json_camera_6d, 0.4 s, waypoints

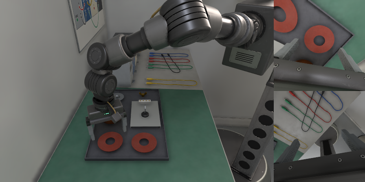R 284 -418 1124, 3 83 56, 69 -42 59, 110. L -101 147 679, 3 83 56, -94 21 -26, 104. Base. Camera 565, -3 -83 -56
{"right": {"position": [0.284, -0.418, 1.124], "rotation": [-0.728, -0.369, 0.578, 0.686, -0.423, 0.592], "gripper": 0.110}, "left": {"position": [-0.101, 0.147, 0.679], "rotation": [0.327, 0.525, -0.786, -0.945, 0.206, -0.256], "gripper": 0.104}, "base": [0.000, 0.000, 0.000]}

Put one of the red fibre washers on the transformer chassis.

{"right": {"position": [0.285, -0.419, 1.125], "rotation": [-0.728, -0.369, 0.578, 0.686, -0.423, 0.593], "gripper": 0.110}, "left": {"position": [-0.100, 0.181, 0.702], "rotation": [0.329, 0.525, -0.785, -0.944, 0.202, -0.260], "gripper": 0.104}, "base": [0.000, 0.000, 0.000]}
